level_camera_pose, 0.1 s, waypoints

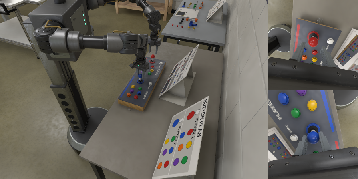R 38 793 944, 0 100 0, -84 0 54, 33. L 149 751 1202, 0 100 0, 93 0 -37, 46. Base. Camera 907, -1 70 71, 100 1 0
R510698486500600500416500554033 L537688550500600500593500463046 B500500500

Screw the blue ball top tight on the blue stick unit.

R510699486500600500439500579000
